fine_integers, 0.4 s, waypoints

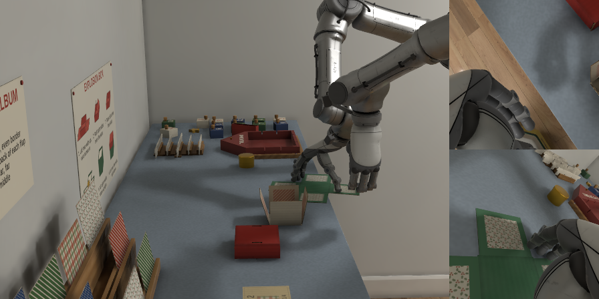R 531 -42 8, 1 0 -100, 67 -74 1, 104, tips 8 -21 127, 25 123 128, 7 124 128, -11 124 125. L 475 237 114, 1 -64 -77, 1 -77 64, 21, tips 15 -32 135, 24 -69 135, 6 -69 135, -11 -70 131. Base. Camera 744 1726 591, 2 -97 -26, -100 -1 -3
53064,-4164,795,29238,11348,65,10370,756,-2098,12678,2522,12341,12845,659,12427,12838,-1147,12442,12490,47530,23712,11373,24449,123,38,2070,1550,-3224,13463,2449,-6935,13520,643,-6892,13543,-1148,-6966,13122,0,0,0

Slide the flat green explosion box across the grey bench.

52521,-4199,785,28492,13084,80,10370,741,-2089,12679,2423,12342,12745,643,12349,12882,-1140,12467,12509,47552,23713,11355,24448,123,38,2057,1565,-3216,13462,2448,-6940,13519,639,-6829,13560,-1147,-7026,13123,3,1,1
